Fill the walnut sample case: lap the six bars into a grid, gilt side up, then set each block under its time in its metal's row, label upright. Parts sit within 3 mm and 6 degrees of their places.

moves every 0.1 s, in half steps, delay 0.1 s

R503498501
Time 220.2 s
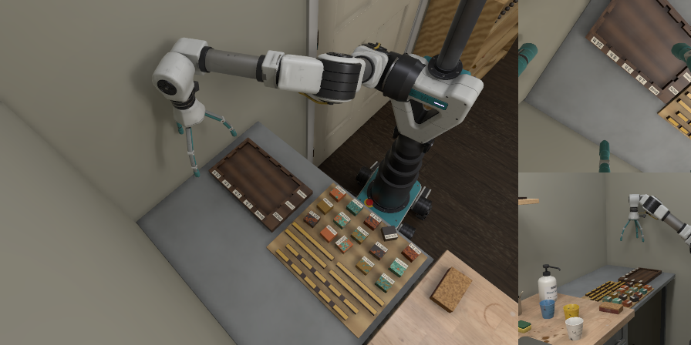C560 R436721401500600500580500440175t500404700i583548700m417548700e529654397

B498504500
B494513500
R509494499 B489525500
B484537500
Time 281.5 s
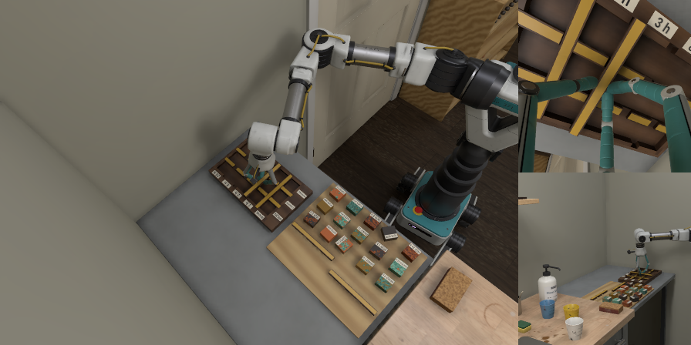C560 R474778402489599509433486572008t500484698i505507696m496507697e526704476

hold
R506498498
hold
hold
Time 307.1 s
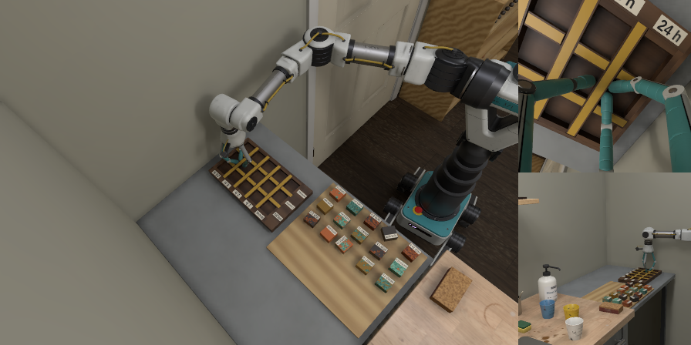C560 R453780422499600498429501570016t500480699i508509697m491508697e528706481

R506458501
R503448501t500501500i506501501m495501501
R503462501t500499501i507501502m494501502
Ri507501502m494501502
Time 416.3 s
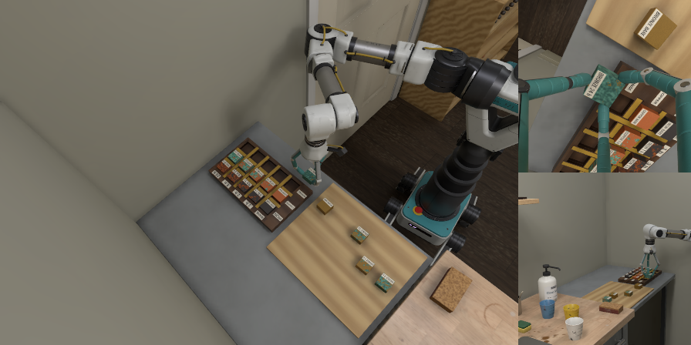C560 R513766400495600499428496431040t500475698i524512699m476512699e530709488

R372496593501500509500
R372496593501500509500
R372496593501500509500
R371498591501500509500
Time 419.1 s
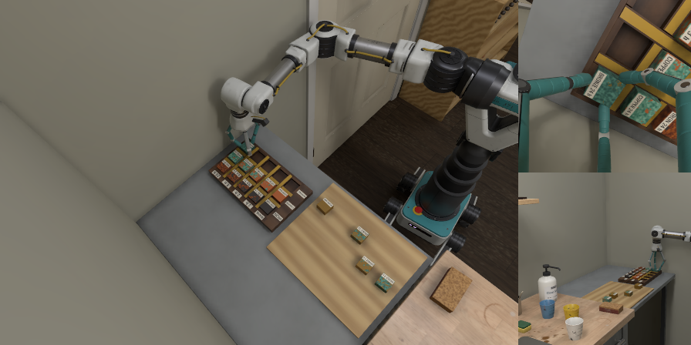C560 R460777437498600501428499430040t500475698i524513699m476513699e533712496

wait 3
R503498501500500500500t500502499i492498498m508498498
Rt500501500i500500501m500500501
Rt500499500i501500500m499500500
Rt500498500i501501500m499501500
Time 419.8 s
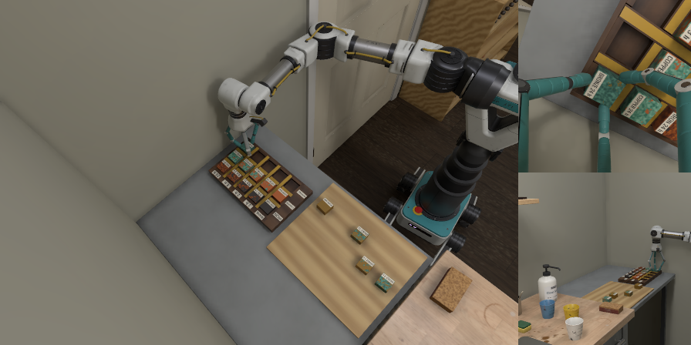C560 R459777437499600501428500430042t500475698i525514699m474514700e533712494

Rt500497500i502501499m499501499
Rt500497500i502502500m498502500
Ri502502500
hold
R503496498i502501500
R502494496
R505482492m498501500
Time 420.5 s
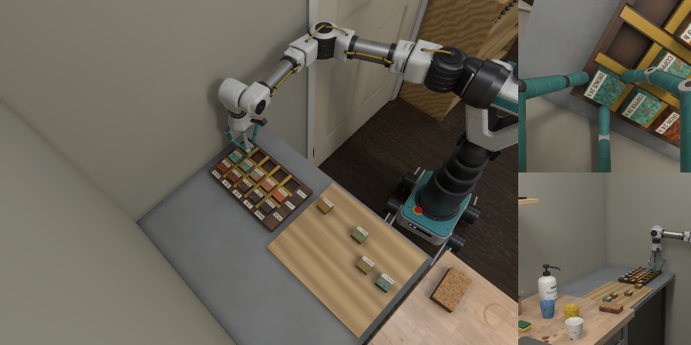C560 R459778437499600501428500430048t500471698i527515699m473515699e532712494

R511460488m499500500
R532448465t500498501i500500501
R564452430m501500500
R591466398t500498501
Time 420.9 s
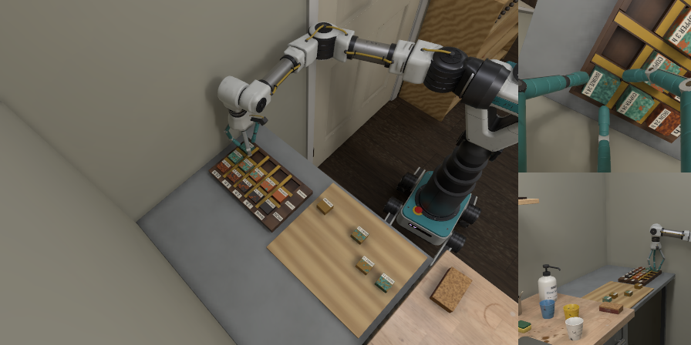C560 R461773434499600501428500430050t500470699i528516699m471516699e532712493

R606480381500498500500
R613490377t500499500
R612494375e481498453
R614496374e479496442
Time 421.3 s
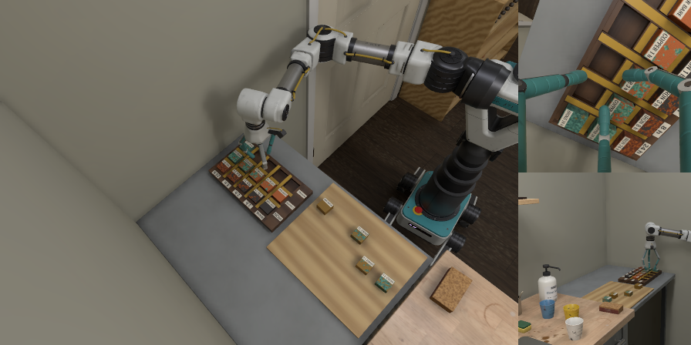C560 R477769415499600501429500430051t500468699i528516700m472516699e530712489

R612496375499498498500e480494439
R613498377e478496426
R612498375e479496420
R612498375
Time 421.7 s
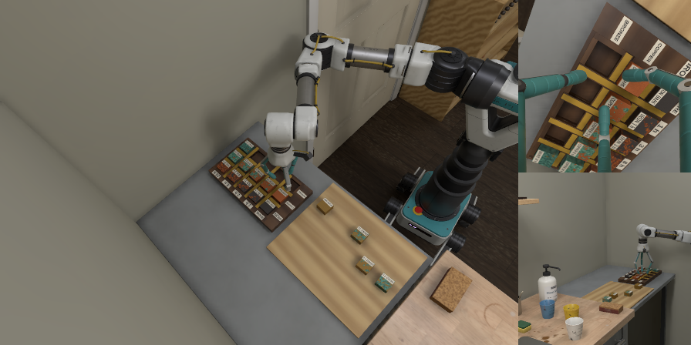C560 R495769394499600501429500429052t500468699i528516700m472516699e527711479

R612496375499498498500
R613496377
R612498375
R612498375e498496387
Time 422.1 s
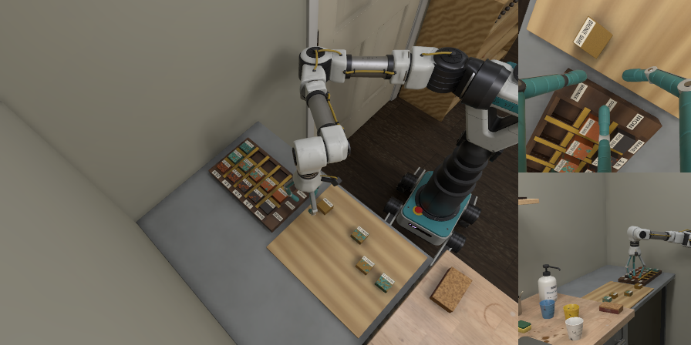C560 R514769372499600501430500429052t500468699i528516700m472516699e523710462

R612498375e505494382
R612496375497498499500e513492373
R614496374e520496373
R612498375e529498369
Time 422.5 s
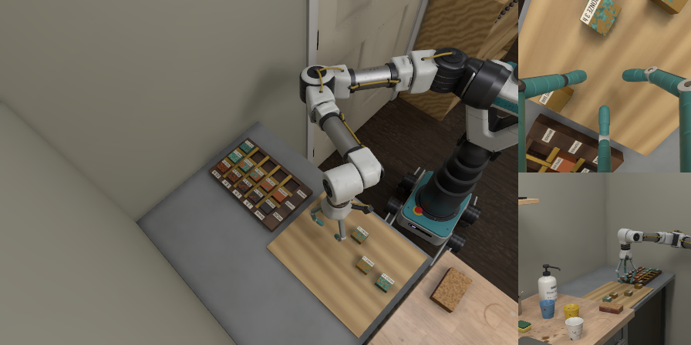C560 R532769351500600501430501428052t500468699i528516700m472516699e524709440

R613498377e538498368
R611498380498498501500e547498370
R604498385e552498378
R592498400e551498395
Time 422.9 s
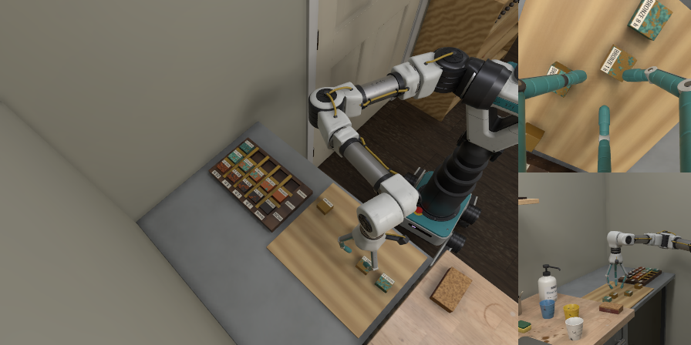C560 R550769329500600501431500428052t500468699i528516700m472516699e530708417

R574498419
R552500445
R528498470
R512498490
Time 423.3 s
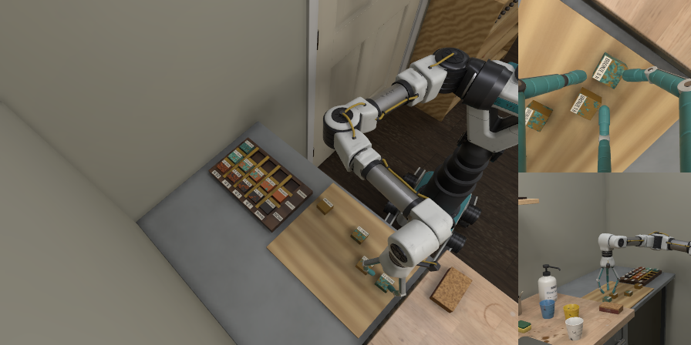C560 R564769314500600501431500427052t500468699i528516700m472516699e538708401

hold
hold
hold
hold
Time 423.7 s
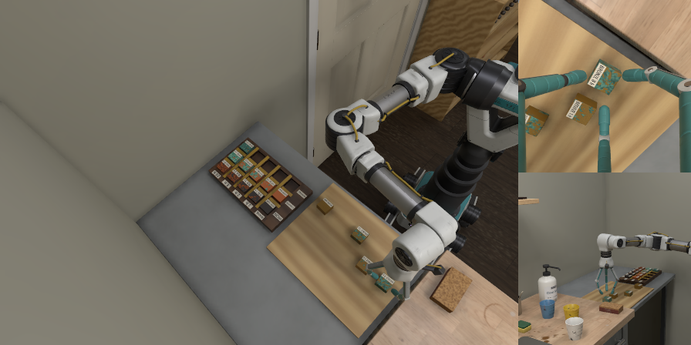C560 R565769312500600500431500427052t500468699i528516700m472516699e539708400

hold
hold
R503500501
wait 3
R504518502t500498500i502501500m498501500
R504536502
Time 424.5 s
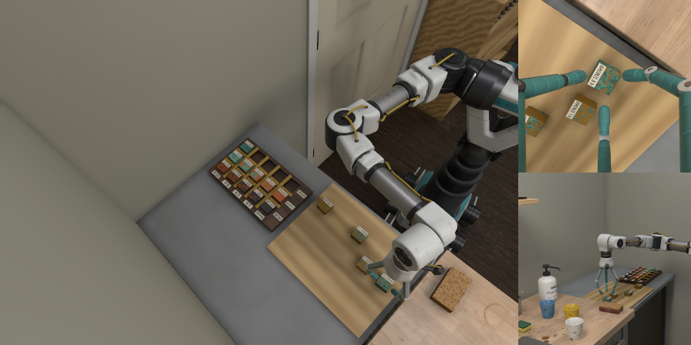C560 R565769312500600500431500427052t500468699i528516700m472516699e539708400

R502546503
R501538502
R503526501500498500500
R504518500
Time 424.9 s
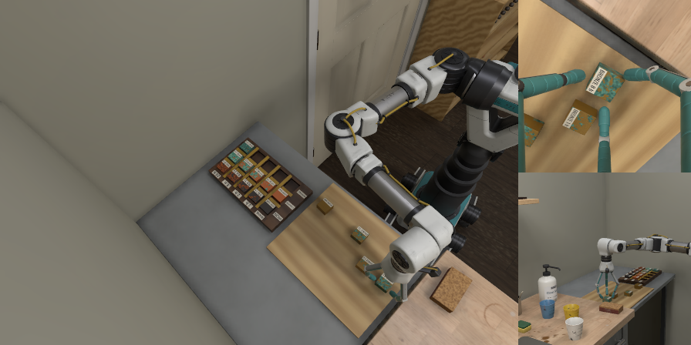C560 R565776312500600500431500427055t500466699i530517700m470517699e538712400

R504510500
R503504501500500500500
hold
hold
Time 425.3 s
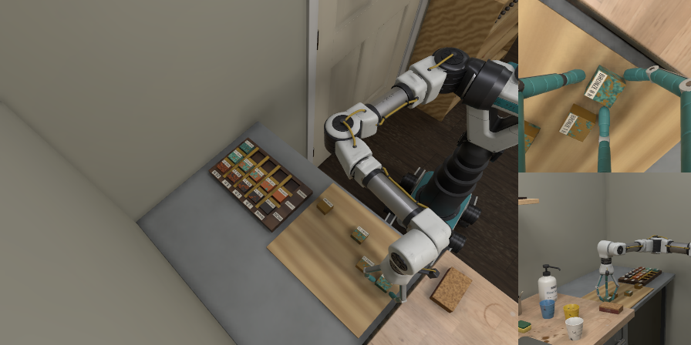C560 R565778312500600500432500427055t500466699i530517700m470517699e538713400

hold
Rt500505500i495497500m505498500
Rt500511500i490495500m510495500
Rt500503499i495498499m505498499
Rt500505498i491495497m509495497
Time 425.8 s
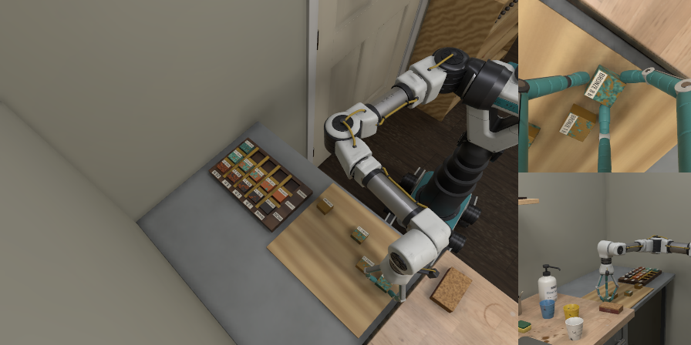C560 R565779312500600500432500427043t500474699i525514700m475514700e538713400

Rt500508498i486493496m514492496
Rt500508498
Rm513494497
Ri487494496
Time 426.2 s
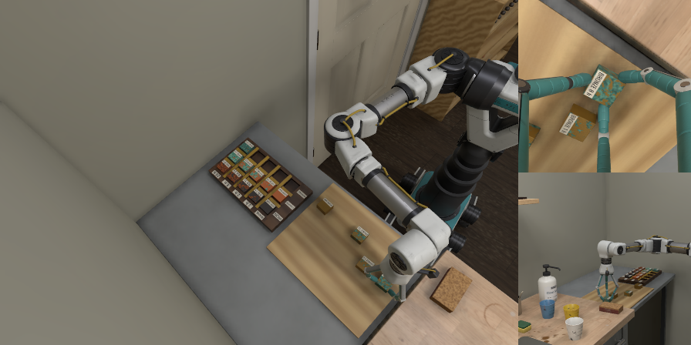C560 R565779312500600500432500427040t500475698i524512699m476512699e538713400

R503484501t500506499
R503458501
R489436519
R463428550497502499500e471466550
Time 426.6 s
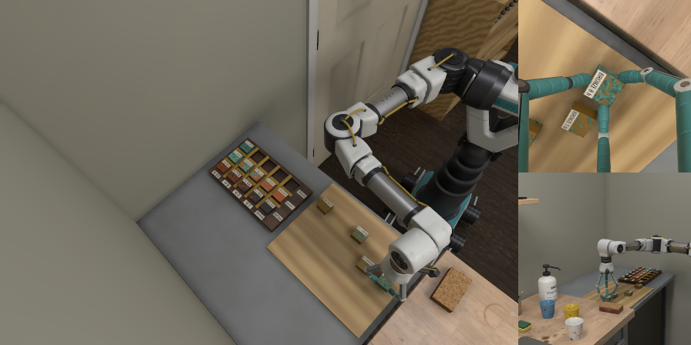C560 R565775312500600500432500427040t500475698i524512699m476512699e538712400

R433442584e449474595
R412462607496502501500i487495496m514495496e443488618
R404482620e444504634
R403492623497502499500e452510639
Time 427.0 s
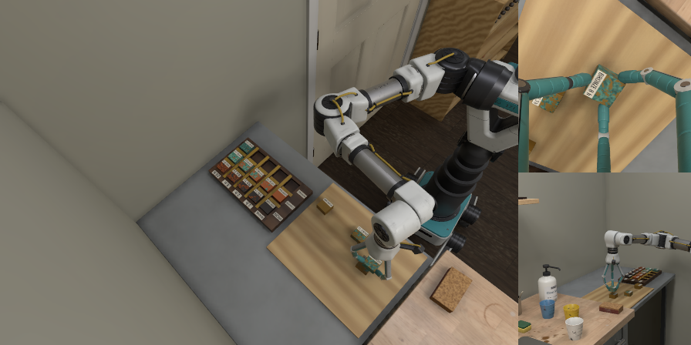C560 R553766326500600498431498427040t500475698i524512699m476512699e531708413

R403496623497502499500e461510642
R402496621497502499500e472508640
R403496622497502499500e482508641
R401498624497502499500e490508640
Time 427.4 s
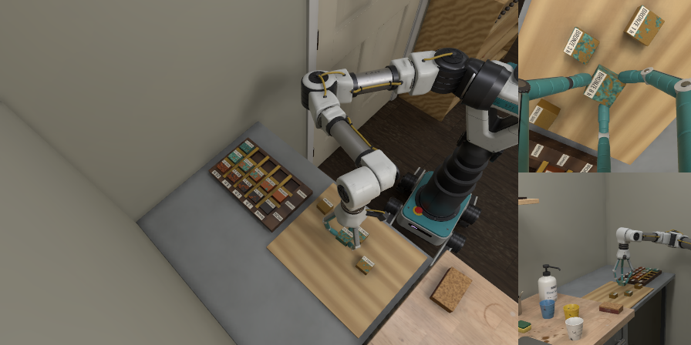C560 R536766347500600495430496428040t500475698i524512699m476513699e524709437

R401498624496502500500
R400496622
R401496624497502502500
R401496624498502501500
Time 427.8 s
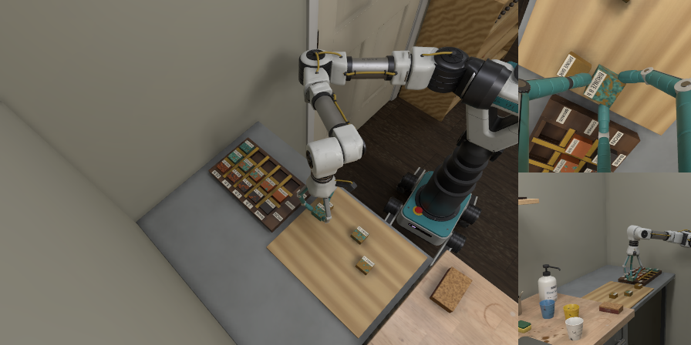C560 R519766368500600492430495429040t500475698i524512699m476513699e524710461

R401498624497502499500
R400498622496502500500i486496497m514496497
R400498622
R400496622497502502500
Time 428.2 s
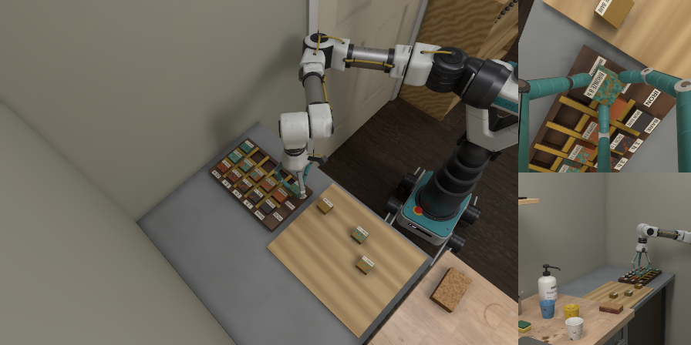C560 R501766389500599490429493430040t500475698i524513699m476513699e527711480

R403496623497502502500
R401496624496502500500
R404498620
R409500614496502500500
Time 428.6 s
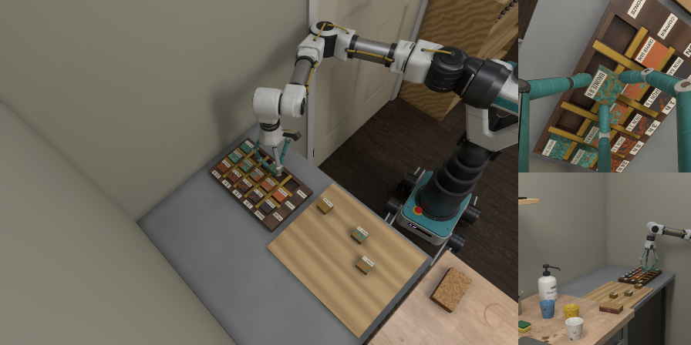C560 R484766409500599487428491431040t500476698i524513699m476513699e533712494

R424506597
R444516575
R466518546
R484512523
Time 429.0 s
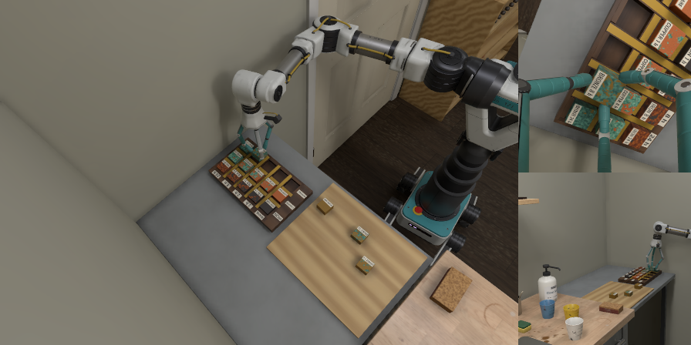C560 R471768425501599485428490431040t500476698i524513699m476513699e536711500

hold
hold
Ri485495496m515495496
hold
hold
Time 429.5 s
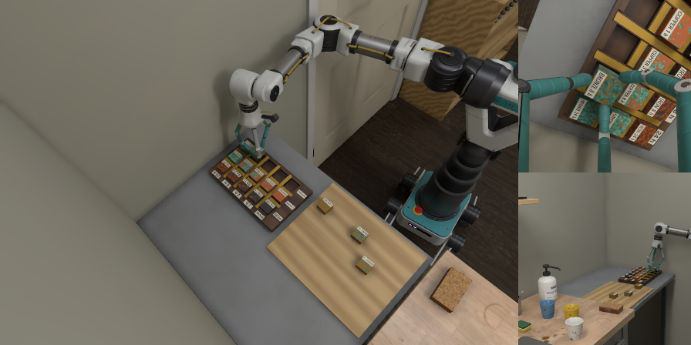C560 R470770427500599486428490432040t500476698i524513699m476513699e536712501

hold
hold
R503496498
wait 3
R503508501
R503520501501500502500
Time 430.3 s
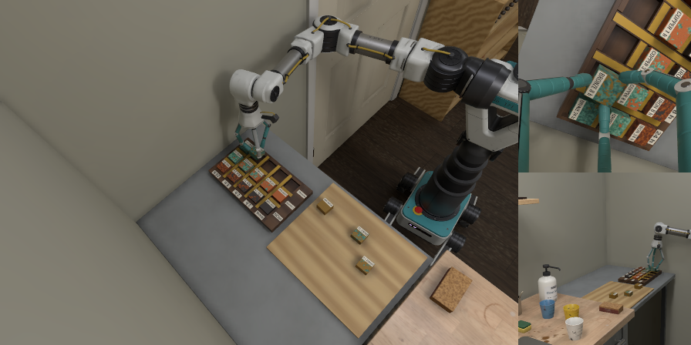C560 R470770427500599486428490432040t500476698i524513699m476513699e536712501

R503522501
R503518501
R503508505
R504504509
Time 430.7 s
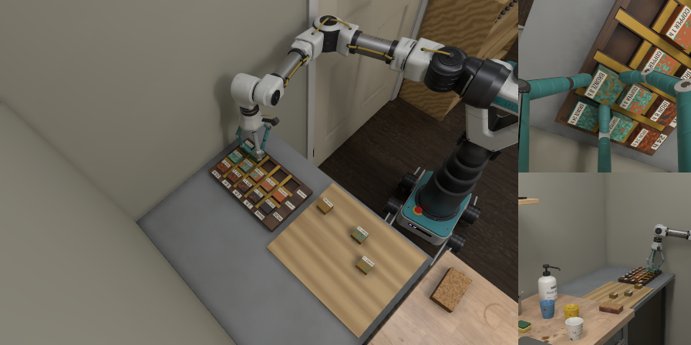C560 R469773427499599486428490432040t500476698i524513699m476513699e536712501

R504502507502500499500
R504504502504500500500
R504508495512500500500t500504499i485496496m516496496
R503512491520500501500
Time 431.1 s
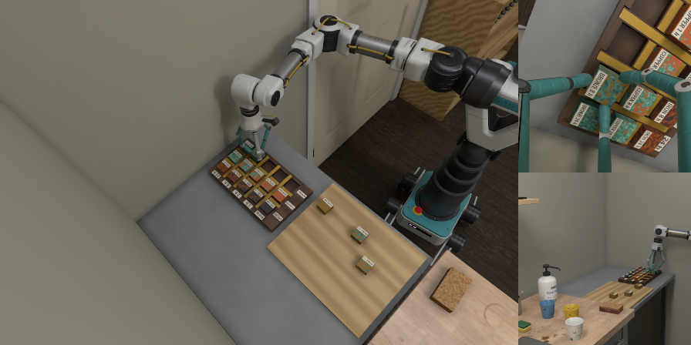C560 R469774428500599488428491431040t500476698i524513699m476514699e536712501

R504512488522500500500
R504510488520500501500
R502504492514500500500i484496496e484496472
R502500496
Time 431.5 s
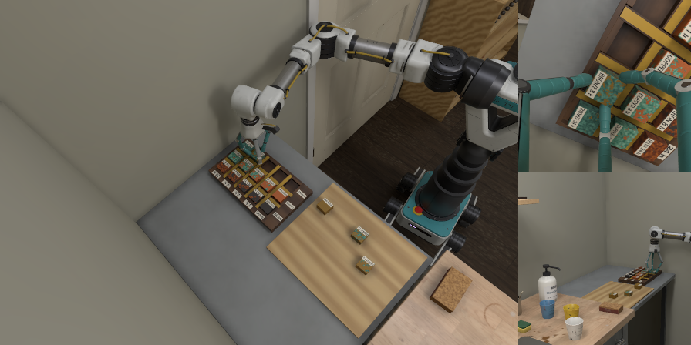C560 R470777427500600499428499431040t500476698i524513699m476514699e533713496

hold
Ri485496496m515495496
hold
Ri484496496
Rt500502499i492498498m508497498
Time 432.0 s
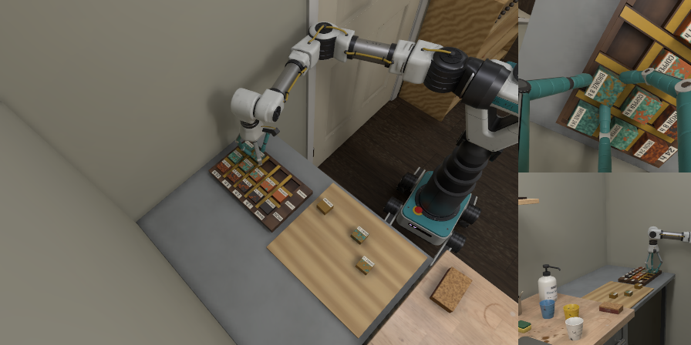C560 R469777426500600502428501431040t500476698i524514699m476514699e532712494

Rt500501500i500500501m501500500
Rt500499500i501500500m499501500
Rt500498500i501501500m499501500
Rt500497500i501501500m499501500
Rt500497500i502502500m498501500
hold
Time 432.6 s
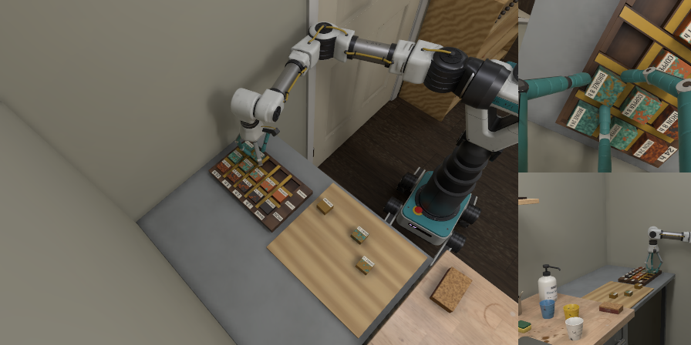C560 R469777426500600501428501431045t500473698i526515699m474515699e532712493

Ri501501500
Rm499501500
R501496497
R503482493
R510462489
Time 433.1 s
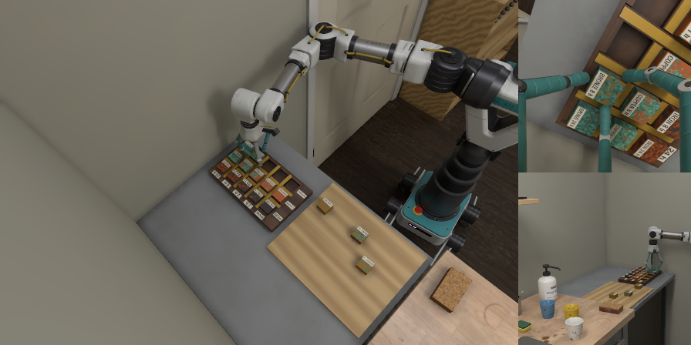C560 R469777426500600501428501431048t500472698i528516699m473516699e532712493

R533448469t500499500
R567452442t500498501
R596466416t500497501
R612480401
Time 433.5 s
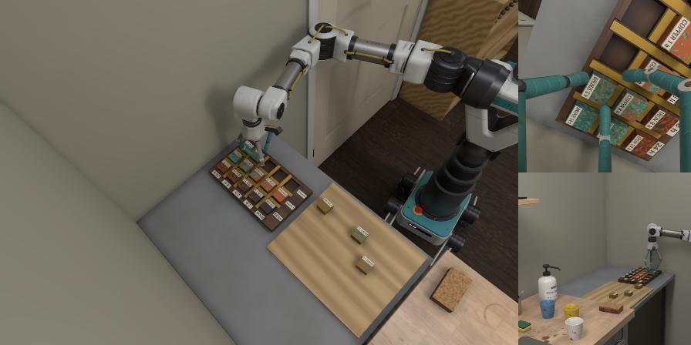C560 R474771422500600501428501431049t500471698i528516699m473516699e532711492

R617490398
R618494395499500498500t500499500m499500500
R618496395
R618498395
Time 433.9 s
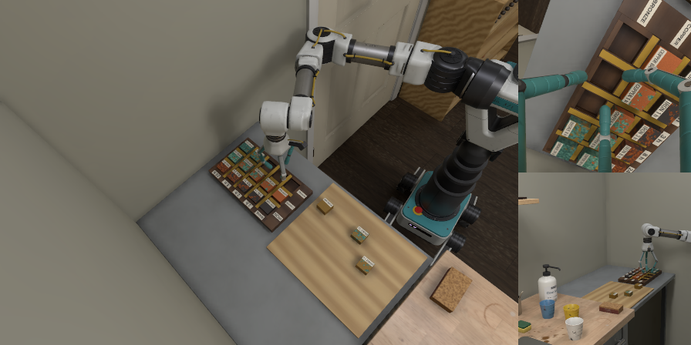C560 R492769404499600502428501431051t500468699i528516699m473516699e529711486

R618498395e481496434
R619498397
R621496396497500499500
R621498396
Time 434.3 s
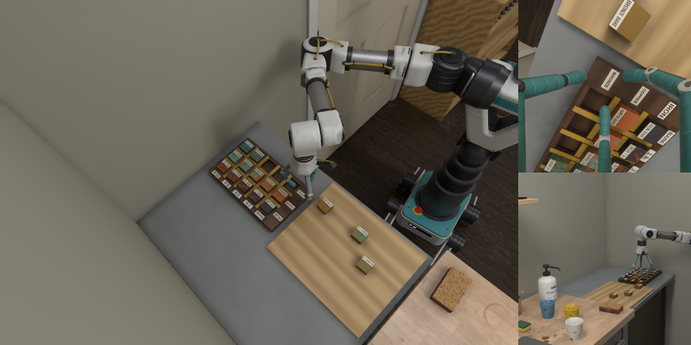C560 R512769386499600501428501431052t500468699i528516699m472516699e526711475

R618498395
R616496396e492496396
R616496399e497494392
R610496405e502492394
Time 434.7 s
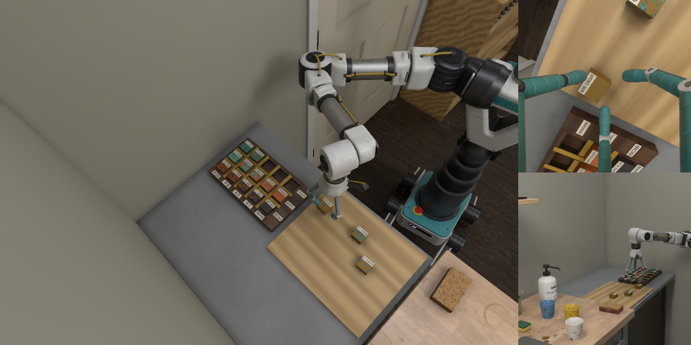C560 R531769368499600501428500431052t500468699i528516699m472516699e523711457

R598498415
R580500432
R556498454
R532498477
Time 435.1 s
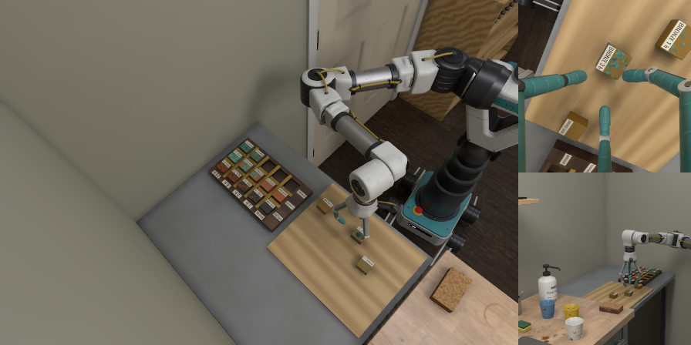C560 R548769353499600501428500431052t500468699i528516699m472516699e524710439

R513498491
hold
hold
hold
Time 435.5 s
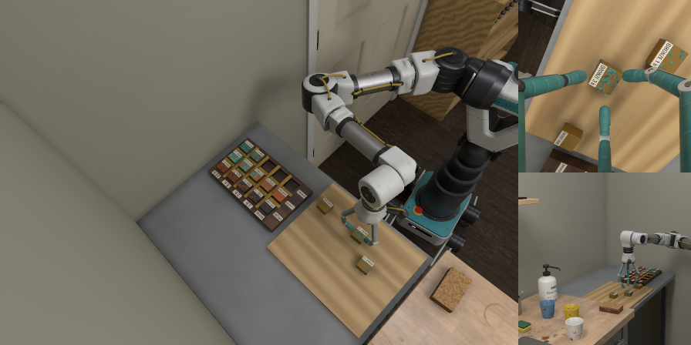C560 R551769349500600500428500431052t500468699i528516699m472516699e524710436

hold
hold
R501498502
hold
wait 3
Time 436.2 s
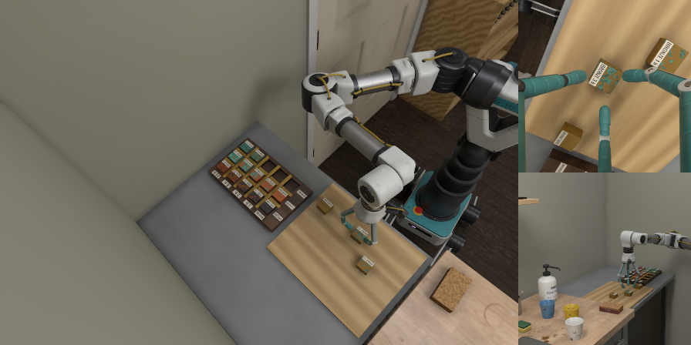C560 R551769350500600500428500431052t500468699i528516699m472516699e524710436

R504518500t500498500i502501500m498501500
R504538500
R504546500
R503540501
R503528501
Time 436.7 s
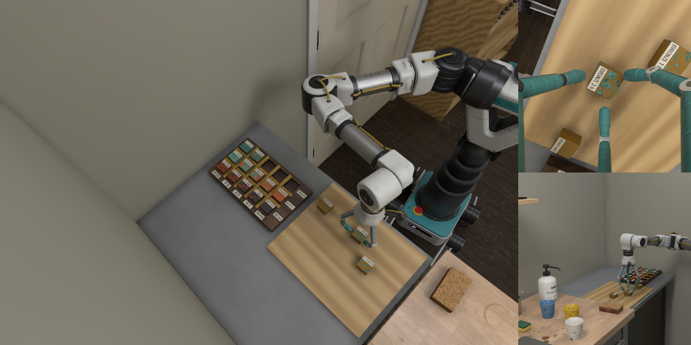C560 R551774349500600500428500431055t500466699i529517699m470517699e524712436

R503520501
hold
hold
hold
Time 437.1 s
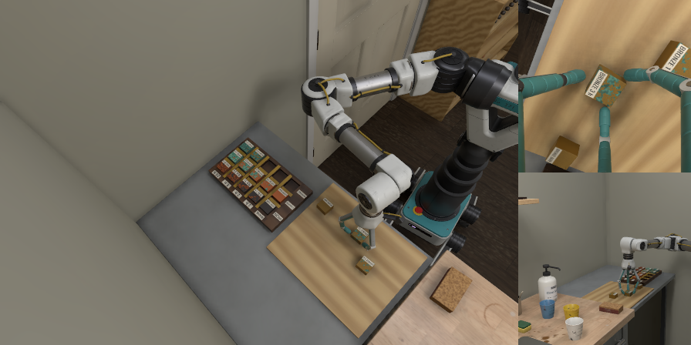C560 R551778349500600500428500431055t500466699i530517699m470517699e524715436

hold
Rt500505500i495497500m504497500
Rt500510500i490495500m509495500
Rt500502500i496498499m504498499
Rt500504499i492496498m508496498
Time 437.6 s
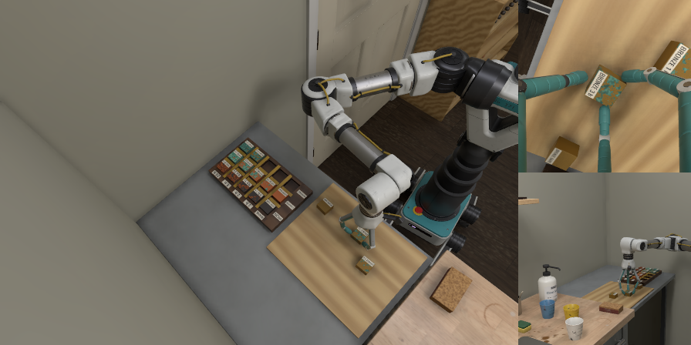C560 R551778349500600500428500431045t500472699i525514700m474515699e524715436

Rt500507498i487493496m513493496
hold
Rm513494497
hold
